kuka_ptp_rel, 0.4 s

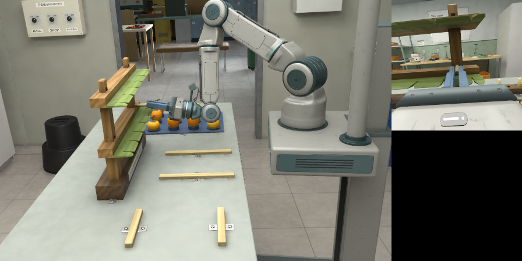R joints 32 55 20 133 -29 -100 -18, 597 -43 170, 97 12 20, 12 -99 0, 9. Torso joints 582. Base. Camera 211 1263 581, 16 -92 -36, -99 -15 -5

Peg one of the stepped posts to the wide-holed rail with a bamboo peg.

PTP_REL {A1 -0.24, A2 0.12, A3 0.23, A4 -1.02, A5 0.41, A6 0.83, A7 0.26}
GRIP(0.3)
